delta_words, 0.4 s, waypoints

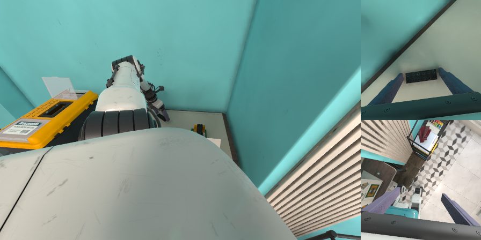R 303 188 -145, 0 100 0, 29 0 -96, 128. L -129 579 744, 24 94 24, 72 0 -70, 109. Base. Head 73 40. Camera 607, 0 64 77, 100 0 0

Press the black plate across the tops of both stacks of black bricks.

R right 0 L down 2 away 1 tipaway 0 B500500500
